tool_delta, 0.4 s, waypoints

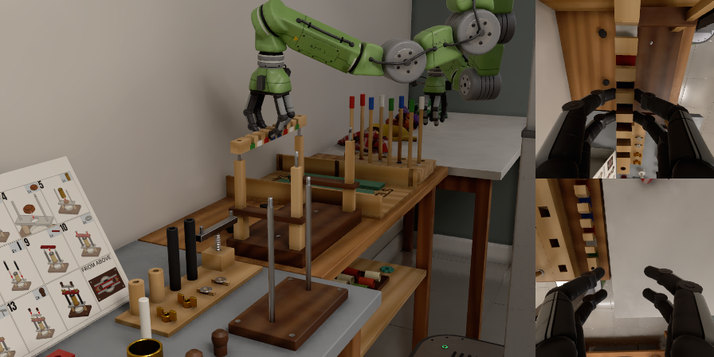R 563 393 2170, 0 100 1, 50 0 87, 55, tips 19 -35 147, 18 35 147, -18 35 147, -18 -35 147. L -3 285 1467, -5 100 7, 87 7 -49, 17, tips 18 16 146, 18 -17 146, -18 -17 146, -18 17 145. Base. Camera 1301, 0 26 96, 100 2 0

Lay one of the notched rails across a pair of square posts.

Rt500500500i500500500m500500500r500499500 L500501503500500500486t500472484i500542474m500540475r500461475
